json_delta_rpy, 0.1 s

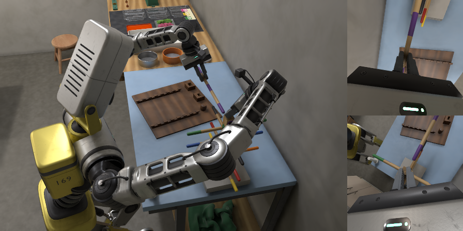R 496 -130 317, -24 48 -84, 89 45 0, 8. L 551 130 283, 30 -28 -91, -91 20 -36, 10. Base. Camera -23 -724 1005, 34 66 -68, 89 -45 0

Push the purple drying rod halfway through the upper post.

{"right": {"grip": 0.00}, "left": {"position": {"x": 0.2, "y": -5.0, "z": 0.3}, "rotation": {"roll": -0.1, "pitch": 0.0, "yaw": -0.5}, "grip": 0.00}}
